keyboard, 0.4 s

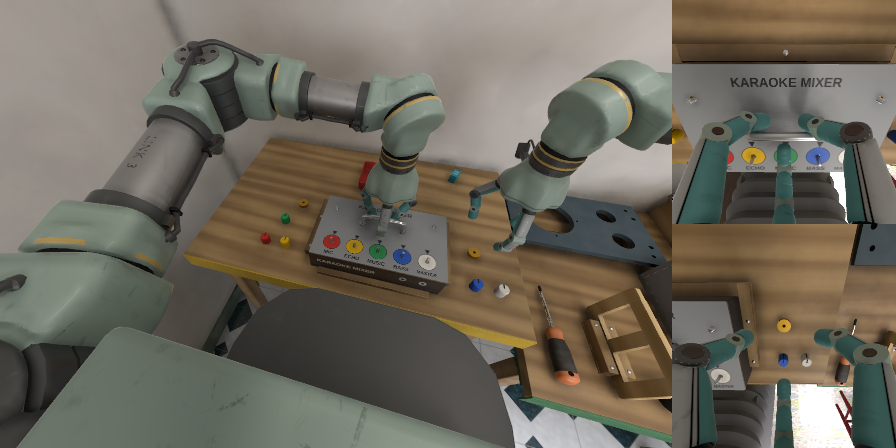R 316 382 292, 0 100 0, 71 0 -70, 75, tips 0 -46 146, 40 23 147, -39 23 146. L 100 408 329, -1 100 0, 96 1 27, 37, tips 0 26 146, 23 -13 146, -23 -13 146. Base. Camera 495, 0 79 61, 100 0 0

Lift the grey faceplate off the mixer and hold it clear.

L> f1 x8 thumb 0 -4 0 index -4 2 0 middle 4 2 0
